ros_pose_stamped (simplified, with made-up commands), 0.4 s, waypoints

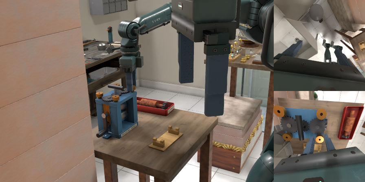R 477 -354 164, 1 0 -100, -39 -92 0, 33. L 455 382 414, 0 0 -100, 0 -100 0, 110. Base. Camera 577 769 561, -10 -93 -35, -99 12 -4
right_pose: {position: {x: 0.4770, y: -0.3542, z: 0.1642}, orientation: {x: -0.980, y: 0.201, z: -0.002, w: 0.001}}
right_gripper: {position: 0.0335}
left_pose: {position: {x: 0.4547, y: 0.3821, z: 0.4142}, orientation: {x: -1.000, y: 0.000, z: 0.000, w: 0.000}}
left_gripper: {position: 0.1100}
base: {forward: 0.0000, left: 0.0000, turn_left: 0.000}

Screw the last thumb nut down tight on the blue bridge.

right_pose: {position: {x: 0.4770, y: -0.3532, z: 0.1646}, orientation: {x: -0.991, y: -0.132, z: -0.003, w: 0.000}}
left_pose: {position: {x: 0.4547, y: 0.3820, z: 0.4142}, orientation: {x: -1.000, y: 0.000, z: 0.000, w: 0.000}}
